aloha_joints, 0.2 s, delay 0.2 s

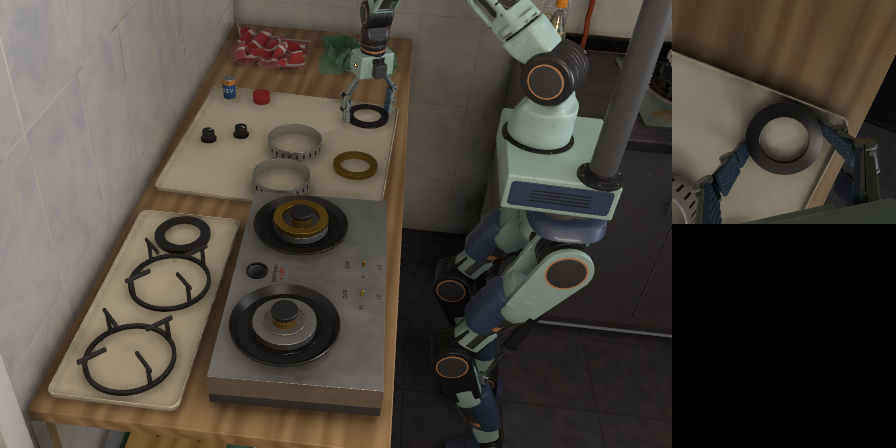R joints 24 51 -23 98 30 37 -10, 416 -338 814, 0 0 -100, -81 -58 0, 115. Torso joints 376. Base. Camera 302 1352 1785, 8 -78 -62, -99 -14 5
[0.423, 0.883, -0.402, 1.718, 0.531, 0.650, -0.175, 0.83, 0.376, 0.000, 0.000, 0.000]

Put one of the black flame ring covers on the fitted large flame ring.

[0.419, 0.868, -0.408, 1.723, 0.526, 0.659, -0.172, 0.78, 0.376, 0.000, 0.000, 0.000]
